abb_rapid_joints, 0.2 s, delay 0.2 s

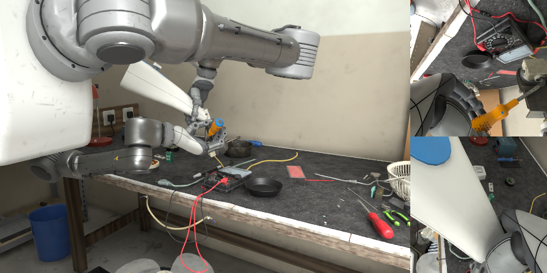R joints 75 39 -63 104 88 -80 31, 580 -18 222, -42 -19 -89, 55 73 -42, 3, tips 18 43 130, 26 65 133, 6 59 131, -11 66 129. L joints 28 15 -70 112 -36 -53 -82, 552 -118 213, 89 -25 39, -16 63 76, 21, tips 15 -29 133, 24 -66 135, 7 -68 134, -11 -67 130. Torso joints 675. Camera -220 -582 389, 82 53 -22, 54 -84 -1
T_ROB_R: MoveAbsJ [75.5,39.0,-63.5,103.7,88.4,-80.5,31.2], vmax, fine, tool0;
T_ROB_R: g_MoveTo 2.8;
T_ROB_R: Set_thumb [17.7,43.0,130.2];
T_ROB_R: Set_index [25.5,65.2,132.6];
T_ROB_R: Set_middle [6.0,58.8,130.7];
T_ROB_R: Set_ring [-10.7,66.0,129.1];
T_ROB_L: MoveAbsJ [28.4,15.3,-69.6,111.9,-36.5,-53.3,-82.0], vmax, fine, tool0;
T_ROB_L: g_MoveTo 21.4;
T_ROB_L: Set_thumb [15.1,-29.3,133.5];
T_ROB_L: Set_index [24.3,-65.7,134.8];
T_ROB_L: Set_middle [6.7,-68.2,133.9];
T_ROB_L: Set_ring [-11.3,-67.2,130.0];
Set_torso [674.7];

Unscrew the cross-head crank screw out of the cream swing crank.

T_ROB_R: MoveAbsJ [75.7,39.3,-63.5,104.5,87.6,-80.5,32.4], vmax, fine, tool0;
T_ROB_R: g_MoveTo 0.0;
T_ROB_R: Set_thumb [8.6,66.6,119.4];
T_ROB_R: Set_index [24.1,56.0,130.2];
T_ROB_R: Set_middle [5.8,55.7,129.5];
T_ROB_R: Set_ring [-10.4,58.8,126.7];
T_ROB_L: MoveAbsJ [29.1,20.2,-70.8,114.9,-34.6,-48.8,-83.0], vmax, fine, tool0;
T_ROB_L: g_MoveTo 6.5;
T_ROB_L: Set_thumb [8.2,-67.5,116.5];
T_ROB_L: Set_index [22.8,-49.4,128.8];
T_ROB_L: Set_middle [6.4,-58.4,130.2];
T_ROB_L: Set_ring [-10.8,-61.1,128.3];
